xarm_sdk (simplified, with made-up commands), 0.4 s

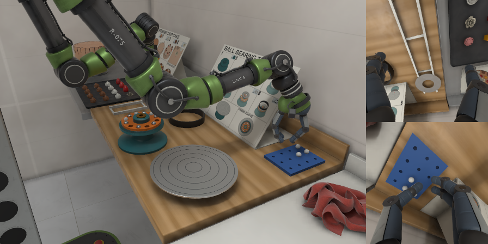R 659 -383 76, -1 1 -100, -61 80 1, 16, tips 0 -17 146, 12 16 147, -12 15 146. L 533 281 131, 0 -1 -100, 42 91 -1, 126, tips 0 86 139, 12 -85 140, -12 -85 140. Base. Camera -58 -837 522, 51 73 -45, 82 -57 0
right.set_servo_cartesian([658.6, -383.1, 75.6, 179.2, -0.1, -142.8])
right.set_gripper_position(107)
right.move_thumb(0.0, -17.1, 145.5)
right.move_index(11.5, 16.4, 147.1)
right.move_middle(-11.5, 15.4, 146.3)
left.set_servo_cartesian([533.2, 280.6, 130.8, -179.6, 0.2, 155.2])
left.set_gripper_position(850)
left.move_thumb(0.0, 86.0, 139.1)
left.move_index(11.5, -84.8, 140.0)
left.move_middle(-11.5, -85.1, 139.9)
base.move(0.0, 0.0, 0.0)

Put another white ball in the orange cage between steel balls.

right.set_servo_cartesian([693.8, -418.9, 49.4, 180.0, 0.1, -149.8])
right.move_index(11.5, 15.7, 147.0)
right.move_middle(-11.5, 15.5, 146.2)
left.set_servo_cartesian([533.3, 280.3, 130.9, -179.6, 0.2, 155.2])
left.move_thumb(0.0, 86.3, 139.0)
left.move_index(11.5, -85.4, 140.1)
left.move_middle(-11.5, -84.8, 140.6)
base.move(0.1, 0.0, 0.0)
